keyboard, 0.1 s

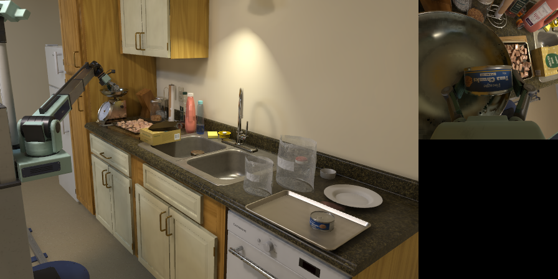R -680 407 2666, 65 76 4, 51 -39 -77, 83. Base. Camera 1568, 0 28 96, 100 -1 0

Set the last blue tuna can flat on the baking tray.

> x10
